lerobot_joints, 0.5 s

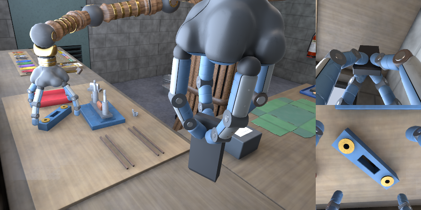R joints 14 79 -89 64 79 -86 9, 820 -16 928, 0 0 -100, 76 65 0, 195, tips 0 -110 179, 97 0 179, 0 110 179, -96 0 179. L joints 7 99 85 54 -94 -100 -91, 745 682 1192, 0 -1 -100, -88 47 0, 17, tips 0 19 178, 17 3 177, -4 -18 178, -19 -4 177. Torso joints 357. Base. Camera 990 857 1362, -56 -70 -44, -80 60 7
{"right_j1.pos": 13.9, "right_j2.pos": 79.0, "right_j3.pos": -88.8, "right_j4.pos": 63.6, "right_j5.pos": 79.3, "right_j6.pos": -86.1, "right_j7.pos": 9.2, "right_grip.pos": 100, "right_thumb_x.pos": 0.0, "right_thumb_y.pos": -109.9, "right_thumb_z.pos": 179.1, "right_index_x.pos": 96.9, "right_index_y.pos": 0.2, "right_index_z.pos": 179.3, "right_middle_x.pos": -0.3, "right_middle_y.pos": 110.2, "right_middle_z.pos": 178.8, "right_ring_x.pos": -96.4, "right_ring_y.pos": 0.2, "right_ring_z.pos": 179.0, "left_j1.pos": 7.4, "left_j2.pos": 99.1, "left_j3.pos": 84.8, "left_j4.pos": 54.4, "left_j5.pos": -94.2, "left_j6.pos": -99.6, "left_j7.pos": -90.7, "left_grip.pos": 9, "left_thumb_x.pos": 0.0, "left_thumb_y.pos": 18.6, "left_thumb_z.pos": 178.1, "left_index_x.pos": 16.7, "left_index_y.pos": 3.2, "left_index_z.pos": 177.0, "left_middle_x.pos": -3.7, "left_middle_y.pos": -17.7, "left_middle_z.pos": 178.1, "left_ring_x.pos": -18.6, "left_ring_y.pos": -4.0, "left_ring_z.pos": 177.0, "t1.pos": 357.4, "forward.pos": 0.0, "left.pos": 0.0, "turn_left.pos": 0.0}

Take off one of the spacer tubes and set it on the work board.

{"right_j1.pos": 16.0, "right_j2.pos": 80.0, "right_j3.pos": -87.8, "right_j4.pos": 68.9, "right_j5.pos": 79.6, "right_j6.pos": -88.3, "right_j7.pos": 12.0, "right_grip.pos": 86, "right_thumb_x.pos": 0.0, "right_thumb_y.pos": -90.8, "right_thumb_z.pos": 178.6, "right_index_x.pos": 80.6, "right_index_y.pos": 0.2, "right_index_z.pos": 178.9, "right_middle_x.pos": -0.3, "right_middle_y.pos": 93.9, "right_middle_z.pos": 179.2, "right_ring_x.pos": -79.7, "right_ring_y.pos": 0.2, "right_ring_z.pos": 179.0, "left_j1.pos": 7.3, "left_j2.pos": 99.3, "left_j3.pos": 84.7, "left_j4.pos": 54.6, "left_j5.pos": -94.3, "left_j6.pos": -99.7, "left_j7.pos": -90.8, "left_grip.pos": 1, "left_thumb_x.pos": -3.0, "left_thumb_y.pos": 2.1, "left_thumb_z.pos": 168.1, "left_index_x.pos": 1.5, "left_index_y.pos": -10.6, "left_index_z.pos": 167.9, "left_middle_x.pos": 11.3, "left_middle_y.pos": 2.2, "left_middle_z.pos": 166.0, "left_ring_x.pos": -1.7, "left_ring_y.pos": 11.0, "left_ring_z.pos": 166.1, "t1.pos": 357.6, "forward.pos": 0.1, "left.pos": 0.0, "turn_left.pos": 0.0}
